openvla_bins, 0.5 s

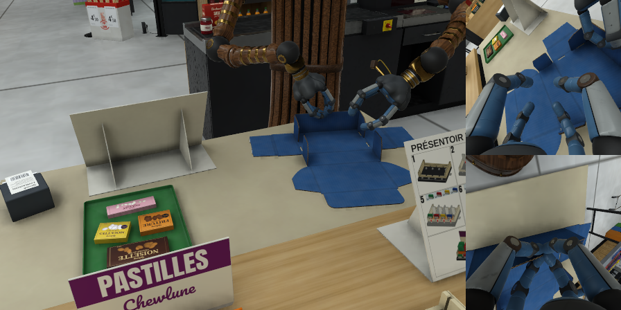R 352 -157 1594, 56 73 39, 62 -5 -79, 0, tips 0 -11 171, 10 -2 171, 2 9 168, -9 3 170. L 417 -121 1376, -74 62 25, -21 -57 79, 64, tips 0 42 179, 42 0 179, 0 -42 179, -42 0 179. Base. Camera 735, -5 -87 -49

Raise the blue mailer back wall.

128 128 128 128 128 128 0 128 128 128 128 128 128 128 128 128 128 128 128 146 174 101 120 131 139 85 128 128 128 128 128 128 128 128 128 128 128 128 128 128 128
